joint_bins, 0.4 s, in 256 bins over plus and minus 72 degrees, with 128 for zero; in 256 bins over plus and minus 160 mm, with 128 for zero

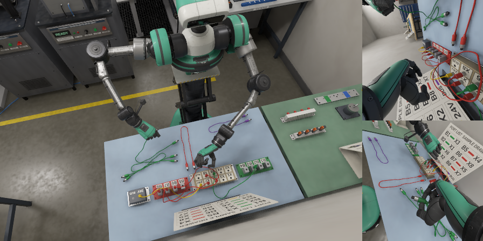R joints 44 102 -67 118 122 -37 -40, 344 -341 1019, -10 15 -98, 78 63 1, 3, tips 18 34 106, 19 58 108, 6 45 63, -10 43 56, -22 42 51. L joints 61 16 -78 73 63 -18 -73, 605 -120 1016, 84 -22 -50, 26 97 1, 14, tips 17 -26 106, 17 -67 107, 6 -43 74, -10 -40 66, -21 -39 59. Torso joints 385. Base. Camera 827 -272 2021, -46 9 -88, 24 97 -3

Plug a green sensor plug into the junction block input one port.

141 136 145 127 129 105 111 0 128 131 126 129 125 126 128 128 128 128 128 128 128 128 128 128 128 128 128 128 128 128 39 128 128 128 128 128 128 128 128 128 128 128 128 128 128 128 128 128 128 128
